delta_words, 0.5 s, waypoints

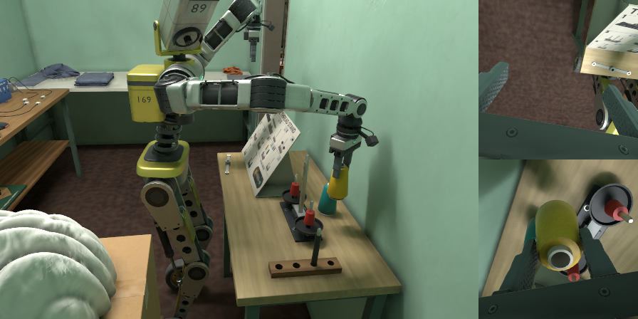R 328 479 906, 0 100 -1, -69 -1 -72, 48. L 69 253 1614, 0 100 0, 2 0 -100, 110. Base. Camera 689, 1 44 90, 100 -2 0

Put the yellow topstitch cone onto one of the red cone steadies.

R left 75 up 43 away 83 ccw 2 close 10 L right 0 B500500500
